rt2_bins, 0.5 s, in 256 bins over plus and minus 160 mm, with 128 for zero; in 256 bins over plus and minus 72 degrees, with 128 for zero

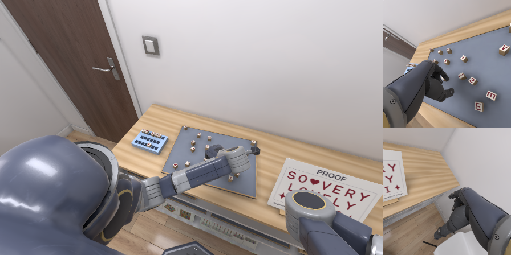R 335 -444 257, 0 0 -100, 68 -73 0, 72, tips 15 -12 123, 15 106 124, 6 44 75, -10 40 66, -22 39 60. L 475 142 72, 0 0 -100, -63 -77 0, 13, tips 15 -27 125, 15 -66 125, 6 -44 74, -10 -40 66, -21 -39 60. Base. Head 32 47. Camera 101 43 701, 58 36 -73, 53 -85 0

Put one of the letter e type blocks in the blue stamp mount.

0 128 127 128 128 128 128 65 128 128 128 128 128 128 128 128 128 128 128 128 128 128 128 139 81 129 128 127 166 222 128 128 128 128 128 128 128 128 128 128 128 128 128 128 128 128 128 128 128 128
